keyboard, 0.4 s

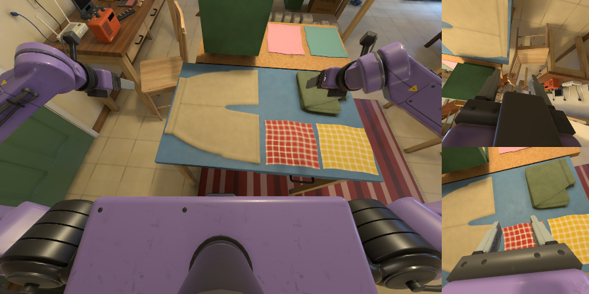R 343 363 403, 8 76 64, 99 -1 -10, 62. L -338 373 403, 8 77 64, -99 1 11, 62. Base. Head 0 66. Camera 1437, 1 91 42, 100 -1 0

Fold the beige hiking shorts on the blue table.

L> d1 r1 B 0 0 -0.3
